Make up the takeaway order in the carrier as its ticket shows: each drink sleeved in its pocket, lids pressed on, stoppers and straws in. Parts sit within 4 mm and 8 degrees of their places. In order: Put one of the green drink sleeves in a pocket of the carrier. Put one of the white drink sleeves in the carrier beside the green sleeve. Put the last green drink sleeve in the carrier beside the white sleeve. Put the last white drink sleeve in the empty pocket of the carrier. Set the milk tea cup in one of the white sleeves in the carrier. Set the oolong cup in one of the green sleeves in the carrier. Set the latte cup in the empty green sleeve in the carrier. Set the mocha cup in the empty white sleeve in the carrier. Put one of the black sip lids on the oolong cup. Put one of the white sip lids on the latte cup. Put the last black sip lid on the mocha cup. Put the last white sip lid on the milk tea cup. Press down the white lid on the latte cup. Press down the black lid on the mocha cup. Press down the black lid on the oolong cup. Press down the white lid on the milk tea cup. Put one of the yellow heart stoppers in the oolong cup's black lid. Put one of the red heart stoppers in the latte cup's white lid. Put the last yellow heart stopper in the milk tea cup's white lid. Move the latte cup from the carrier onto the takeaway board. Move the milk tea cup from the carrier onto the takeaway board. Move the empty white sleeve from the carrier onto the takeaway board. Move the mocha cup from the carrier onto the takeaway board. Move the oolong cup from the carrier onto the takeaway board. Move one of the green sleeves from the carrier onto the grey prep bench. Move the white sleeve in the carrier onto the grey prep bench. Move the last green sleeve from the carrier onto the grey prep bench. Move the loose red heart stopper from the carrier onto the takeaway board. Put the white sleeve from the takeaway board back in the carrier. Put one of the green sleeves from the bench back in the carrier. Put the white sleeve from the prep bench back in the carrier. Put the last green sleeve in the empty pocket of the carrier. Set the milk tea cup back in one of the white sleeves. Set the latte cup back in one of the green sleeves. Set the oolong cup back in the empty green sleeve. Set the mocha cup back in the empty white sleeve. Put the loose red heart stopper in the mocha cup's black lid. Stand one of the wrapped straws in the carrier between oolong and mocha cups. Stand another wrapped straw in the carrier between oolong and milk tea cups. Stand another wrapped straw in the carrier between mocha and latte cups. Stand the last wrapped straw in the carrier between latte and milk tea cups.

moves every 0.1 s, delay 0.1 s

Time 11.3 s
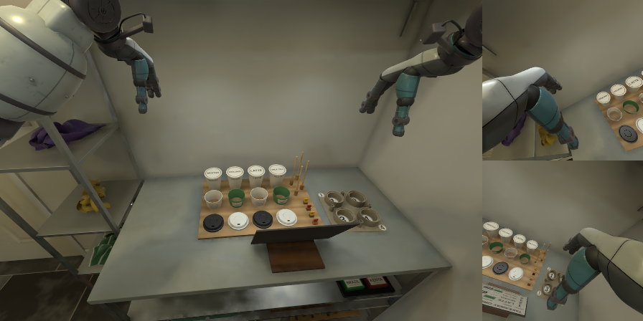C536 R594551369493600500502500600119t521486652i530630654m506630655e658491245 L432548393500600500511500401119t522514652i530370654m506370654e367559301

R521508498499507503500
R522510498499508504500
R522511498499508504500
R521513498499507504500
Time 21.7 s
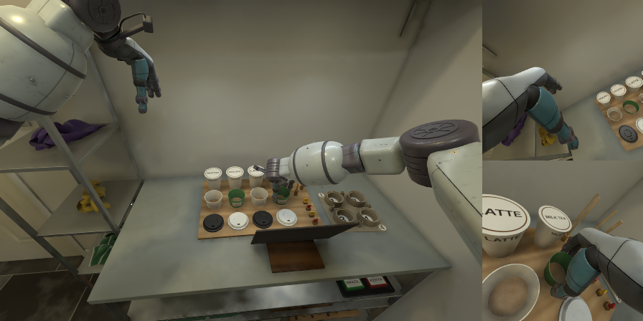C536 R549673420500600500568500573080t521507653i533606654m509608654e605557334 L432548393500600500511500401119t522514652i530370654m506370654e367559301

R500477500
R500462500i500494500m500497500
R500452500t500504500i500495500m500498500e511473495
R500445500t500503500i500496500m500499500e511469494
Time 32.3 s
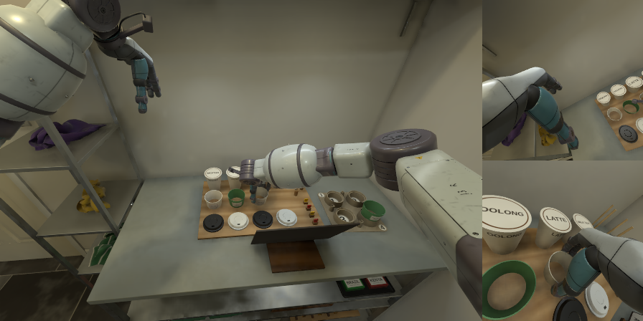C536 R522670416499600500563500578077t521509653i534607655m509606655e592564338 L432548393500600500511500401119t522514652i530370654m506370654e367559301

R535481482500501500500i500496500e537483487
R545486478i500496500m500496500e543484483
R550491477499501500500t500504500i500497500m500497500e546488478
R551496477t500502500i500498500m500498500e545492475
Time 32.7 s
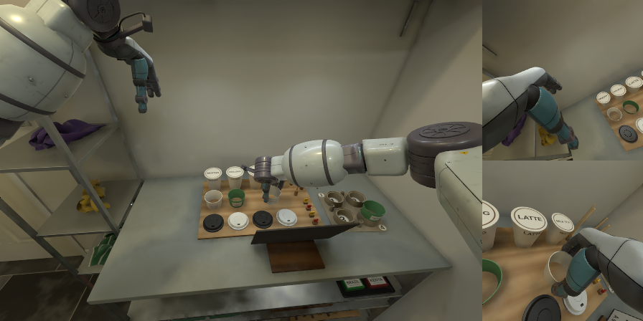C536 R538662408500600501564499577073t521511653i534605655m509605654e607558333 L432548393500600500511500401119t522514652i530370654m506370654e367559301

R552497479m500499500e543492473
R552498481499501500500t500501500i500499500e542493471
R553497484e540494470
R554497487500501500500t501500500e537494469
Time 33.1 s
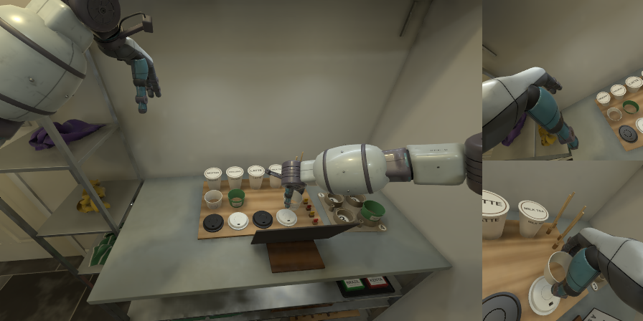C536 R561661400499600501564500576074t521511653i534605655m509604654e626554321 L432548393500600500511500401119t522514652i530370654m506370654e367559301

R555498491500501499500m500500501e534495469
R556497496e530496470
R556498500499501500500i499500500e527496471
R555498505m500500499e523496473
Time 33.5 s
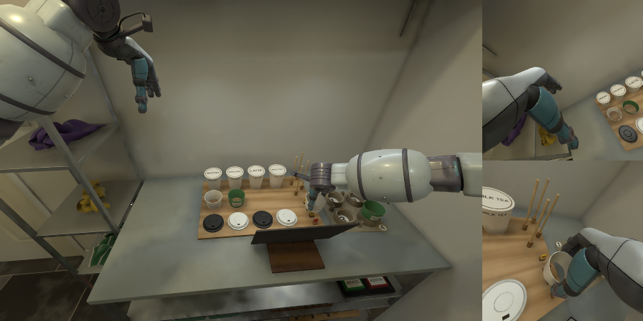C536 R585660396500600500565499576075t522510653i534605655m509605655e642552307 L432548393500600500511500401119t522514652i530370654m506370654e367559301

R555498509500502500500e518497477
R554498513e514498481
R553497517t499500500i501500500e511499485
R552497520e508499489
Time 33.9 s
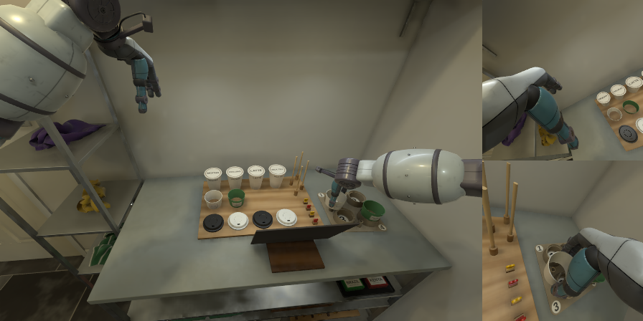C536 R609659401500600500567500574075t522510653i533605655m509605654e650551297 L432548393500600500511500401119t522514652i530370654m506370654e367559301

R551498522501501499500e504500495
R551497524e501500499
R549499524e499501501
R544501523501501500500e496503506
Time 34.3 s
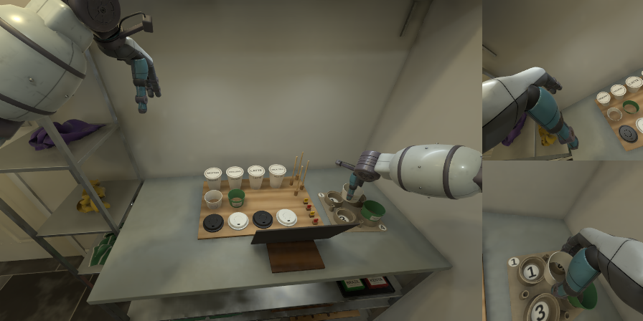C536 R632658411500600500567500574075t521510653i534606655m509605654e652550294 L432548393500600500511500401119t522514652i530370654m506370654e367559301

R536506520
R523510513
R511511507
R503508502
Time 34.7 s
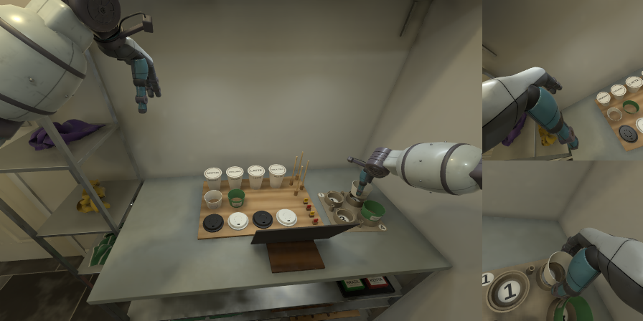C536 R646661418500600500568500573075t521510653i534606655m509605654e650552297 L432548393500600500511500401119t522514652i530370654m506370654e367559301

hold
hold
R500500500
hold
